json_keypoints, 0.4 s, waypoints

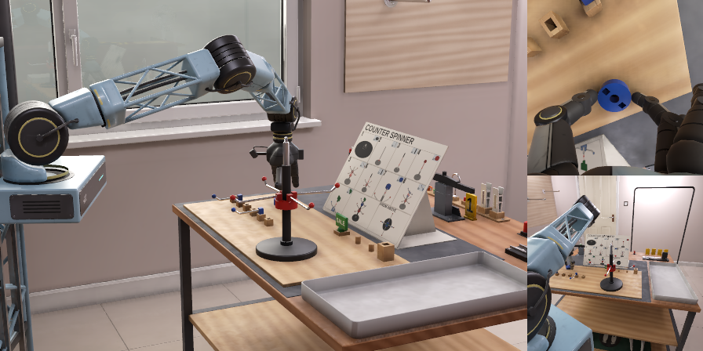R 651 602 35, 0 0 -100, 14 99 0, 58, tips 0 -42 176, 30 124 157, 0 39 178, -30 122 159. Base. Camera 564 -1870 702, 1 97 -24, 100 -1 -1
{"arm": {"points": [651.3, 602.2, 154.7, 646.0, 563.4, 34.7, 656.7, 641.1, 34.7], "thumb": [0.0, -42.3, 175.9], "index": [30.3, 124.4, 156.9], "middle": [0.0, 39.4, 178.3], "ring": [-30.3, 122.2, 159.3]}, "base": [0.0, 0.0, 0.000]}

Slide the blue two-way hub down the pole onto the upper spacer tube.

{"arm": {"points": [651.6, 602.3, 162.1, 647.6, 572.9, 42.1, 655.8, 631.9, 42.1], "thumb": [0.0, -35.4, 175.0], "index": [30.3, 121.4, 159.4], "middle": [0.0, 29.6, 176.5], "ring": [-30.3, 122.7, 158.8]}}
